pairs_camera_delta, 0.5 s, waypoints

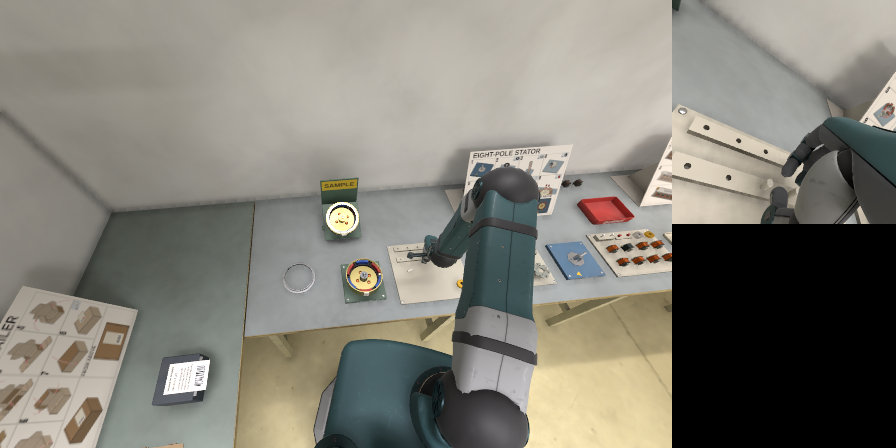R 337 119 1036, 0 58 82, 30 -78 55, 7, tips 17 31 106, 18 62 108, 6 43 74. Base. Head 14 55. Camera 1758, 0 -57 -82

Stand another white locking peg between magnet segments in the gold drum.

position x=-3 y=+4 z=+18 rotation rx=+3.9 ry=+0.7 rz=-1.2 grip=+1 thumb thumb_x=+0 thumb_y=+0 thumb_z=+0 index index_x=+0 index_y=+0 index_z=+0 middle middle_x=+0 middle_y=+0 middle_z=+0 | base forward=+0 left=+0 turn_left=+0.0
